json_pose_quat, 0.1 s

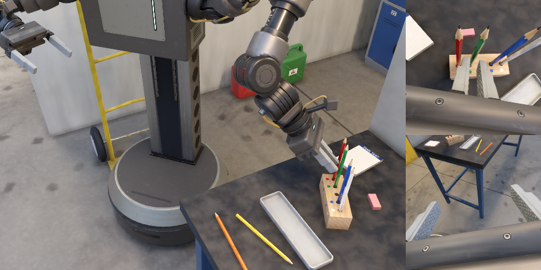R 434 -92 239, 21 89 -41, 98 -18 12, 110. L 461 648 116, 1 69 -72, 100 -1 0, 13. Camera 1174 589 769, -71 -25 -65, -33 95 -1
{"right": {"position": [0.434, -0.092, 0.239], "rotation": [0.310, -0.623, -0.561, -0.448], "gripper": 0.110}, "left": {"position": [0.461, 0.648, 0.116], "rotation": [0.265, -0.661, -0.650, -0.265], "gripper": 0.013}}

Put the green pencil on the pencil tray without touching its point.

{"left": {"position": [0.461, 0.656, 0.108], "rotation": [0.264, -0.661, -0.650, -0.266]}}
